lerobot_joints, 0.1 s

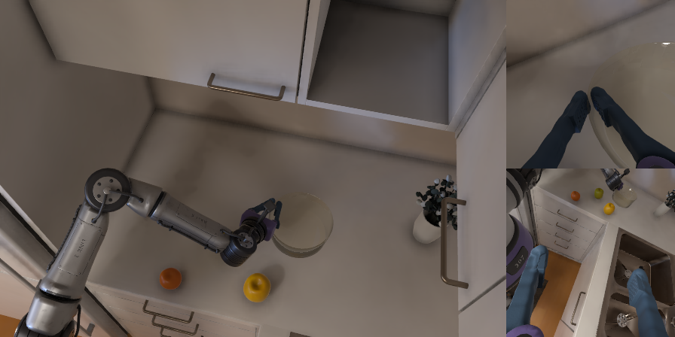R joints 100 33 -41 96 -56 89 -18, 380 -77 359, -4 81 -59, 98 13 12, 100. L joints -14 118 -9 100 45 -70 -68, 446 726 81, 24 87 -43, 97 -26 2, 4. Torso joints 126. Camera 532 137 1136, -13 54 -83, 97 24 0
{"right_j1.pos": 99.8, "right_j2.pos": 33.0, "right_j3.pos": -41.0, "right_j4.pos": 96.0, "right_j5.pos": -56.3, "right_j6.pos": 88.9, "right_j7.pos": -18.2, "right_grip.pos": 100, "left_j1.pos": -13.9, "left_j2.pos": 118.1, "left_j3.pos": -9.2, "left_j4.pos": 100.1, "left_j5.pos": 45.0, "left_j6.pos": -70.3, "left_j7.pos": -68.0, "left_grip.pos": 4, "t1.pos": 126.4}

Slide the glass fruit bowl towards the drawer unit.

{"right_j1.pos": 99.8, "right_j2.pos": 33.1, "right_j3.pos": -41.0, "right_j4.pos": 96.0, "right_j5.pos": -56.3, "right_j6.pos": 88.9, "right_j7.pos": -18.2, "right_grip.pos": 100, "left_j1.pos": -13.8, "left_j2.pos": 118.3, "left_j3.pos": -9.3, "left_j4.pos": 100.0, "left_j5.pos": 45.5, "left_j6.pos": -70.0, "left_j7.pos": -69.1, "left_grip.pos": 28, "t1.pos": 126.4}
